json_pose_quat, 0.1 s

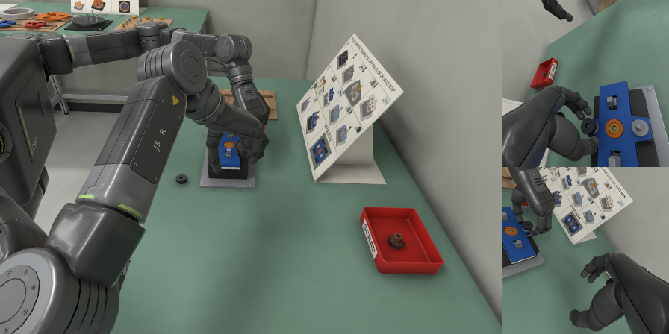R 482 -210 187, 0 0 -100, 96 28 0, 56, tips 15 12 125, 24 82 125, 6 82 125, -10 40 66, -21 39 59. L 556 4 89, 0 0 -100, -24 97 1, 37, tips 15 -21 124, 24 -72 125, 6 -73 125, -10 -40 64, -22 -39 58. Base. Camera 378 -688 557, 22 76 -62, 97 -24 4
{"right": {"position": [0.482, -0.210, 0.187], "rotation": [0.002, -0.602, -0.799, -0.002], "gripper": 0.056, "thumb": [0.015, 0.012, 0.125], "index": [0.024, 0.082, 0.125], "middle": [0.006, 0.082, 0.125], "ring": [-0.010, 0.040, 0.066], "little": [-0.021, 0.039, 0.059]}, "left": {"position": [0.556, 0.004, 0.089], "rotation": [0.002, 0.120, -0.993, -0.003], "gripper": 0.037, "thumb": [0.015, -0.021, 0.124], "index": [0.024, -0.072, 0.125], "middle": [0.006, -0.073, 0.125], "ring": [-0.010, -0.040, 0.064], "little": [-0.022, -0.039, 0.058]}, "base": [0.000, 0.000, 0.000]}

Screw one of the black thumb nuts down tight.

{"right": {"thumb": [0.015, 0.011, 0.125], "index": [0.024, 0.083, 0.125]}, "left": {"position": [0.555, 0.005, 0.090], "rotation": [-0.001, 0.307, -0.952, -0.001], "thumb": [0.015, -0.020, 0.124], "index": [0.024, -0.073, 0.125], "middle": [0.005, -0.073, 0.125], "ring": [-0.010, -0.040, 0.066], "little": [-0.022, -0.039, 0.060]}}
